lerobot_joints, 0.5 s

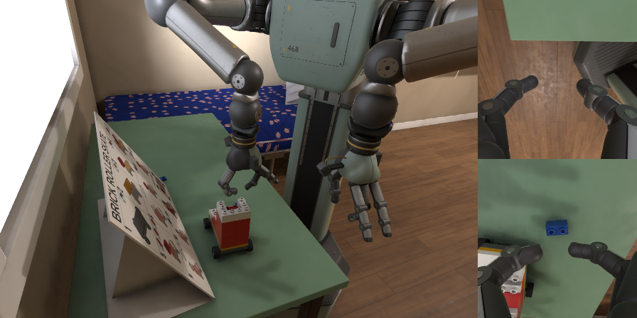R joints 96 9 -117 108 -63 -1 25, 413 -8 60, -1 1 -100, -95 33 2, 26, tips 0 -25 129, 23 99 133, 0 19 131, -23 103 129. L joints 112 53 -126 133 -68 -2 -138, 379 252 130, -1 0 -100, -56 -83 0, 44, tips 0 32 145, 23 -103 129, 0 -30 147, -23 -103 129. Torso joints 683. Base. Camera 928 355 530, -70 -51 -50, -62 79 5
{"right_j1.pos": 96.0, "right_j2.pos": 9.4, "right_j3.pos": -117.1, "right_j4.pos": 107.7, "right_j5.pos": -62.6, "right_j6.pos": -1.5, "right_j7.pos": 25.4, "right_grip.pos": 21, "right_thumb_x.pos": 0.0, "right_thumb_y.pos": -24.7, "right_thumb_z.pos": 129.0, "right_index_x.pos": 23.0, "right_index_y.pos": 98.8, "right_index_z.pos": 132.5, "right_middle_x.pos": 0.0, "right_middle_y.pos": 19.1, "right_middle_z.pos": 130.8, "right_ring_x.pos": -23.0, "right_ring_y.pos": 102.9, "right_ring_z.pos": 128.8, "left_j1.pos": 112.3, "left_j2.pos": 52.8, "left_j3.pos": -125.8, "left_j4.pos": 133.4, "left_j5.pos": -68.2, "left_j6.pos": -1.9, "left_j7.pos": -138.1, "left_grip.pos": 35, "left_thumb_x.pos": 0.0, "left_thumb_y.pos": 31.8, "left_thumb_z.pos": 144.7, "left_index_x.pos": 23.0, "left_index_y.pos": -102.6, "left_index_z.pos": 129.0, "left_middle_x.pos": 0.0, "left_middle_y.pos": -30.0, "left_middle_z.pos": 146.6, "left_ring_x.pos": -23.0, "left_ring_y.pos": -102.5, "left_ring_z.pos": 129.0, "t1.pos": 682.9, "forward.pos": 0.0, "left.pos": 0.0, "turn_left.pos": 0.0}

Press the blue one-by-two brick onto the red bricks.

{"right_j1.pos": 95.9, "right_j2.pos": 9.3, "right_j3.pos": -117.1, "right_j4.pos": 107.6, "right_j5.pos": -62.6, "right_j6.pos": -1.5, "right_j7.pos": 25.4, "right_grip.pos": 18, "right_thumb_x.pos": 0.0, "right_thumb_y.pos": -21.2, "right_thumb_z.pos": 129.1, "right_index_x.pos": 23.0, "right_index_y.pos": 102.8, "right_index_z.pos": 129.5, "right_middle_x.pos": 0.0, "right_middle_y.pos": 18.9, "right_middle_z.pos": 130.3, "right_ring_x.pos": -23.0, "right_ring_y.pos": 103.0, "right_ring_z.pos": 129.5, "left_j1.pos": 112.3, "left_j2.pos": 52.8, "left_j3.pos": -125.8, "left_j4.pos": 133.4, "left_j5.pos": -68.2, "left_j6.pos": -1.9, "left_j7.pos": -138.1, "left_grip.pos": 35, "left_thumb_x.pos": 0.0, "left_thumb_y.pos": 32.0, "left_thumb_z.pos": 145.1, "left_index_x.pos": 23.0, "left_index_y.pos": -102.6, "left_index_z.pos": 128.9, "left_middle_x.pos": 0.0, "left_middle_y.pos": -30.7, "left_middle_z.pos": 146.0, "left_ring_x.pos": -23.0, "left_ring_y.pos": -102.0, "left_ring_z.pos": 129.6, "t1.pos": 682.9, "forward.pos": 0.0, "left.pos": 0.0, "turn_left.pos": 0.0}
